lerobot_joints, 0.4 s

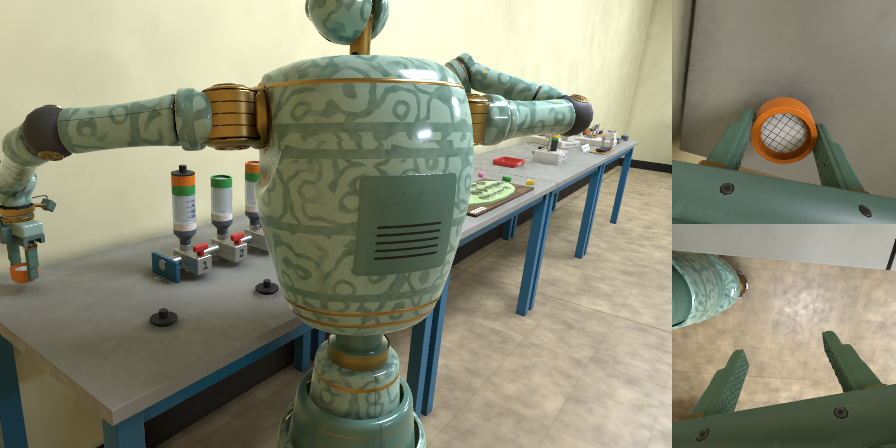R joints 99 93 -70 131 -126 134 123, 318 -399 318, 0 0 -100, 74 -68 0, 73. L joints 83 71 -107 56 -95 71 -92, 430 636 49, 0 0 -100, -81 -59 0, 55. Torso joints 295. Base. Camera -839 431 542, 87 -38 -30, -38 -92 5
{"right_j1.pos": 99.3, "right_j2.pos": 92.8, "right_j3.pos": -69.9, "right_j4.pos": 130.9, "right_j5.pos": -125.7, "right_j6.pos": 133.6, "right_j7.pos": 123.0, "right_grip.pos": 66, "left_j1.pos": 83.3, "left_j2.pos": 71.2, "left_j3.pos": -107.2, "left_j4.pos": 56.1, "left_j5.pos": -95.3, "left_j6.pos": 71.4, "left_j7.pos": -91.5, "left_grip.pos": 50, "t1.pos": 295.0, "forward.pos": 0.0, "left.pos": 0.0, "turn_left.pos": 0.0}

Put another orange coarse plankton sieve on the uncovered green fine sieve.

{"right_j1.pos": 99.2, "right_j2.pos": 92.9, "right_j3.pos": -70.0, "right_j4.pos": 130.9, "right_j5.pos": -125.6, "right_j6.pos": 133.4, "right_j7.pos": 123.1, "right_grip.pos": 66, "left_j1.pos": 97.6, "left_j2.pos": 81.3, "left_j3.pos": -108.1, "left_j4.pos": 87.8, "left_j5.pos": -113.6, "left_j6.pos": 83.8, "left_j7.pos": -71.3, "left_grip.pos": 47, "t1.pos": 295.4, "forward.pos": 0.0, "left.pos": -0.1, "turn_left.pos": 0.0}
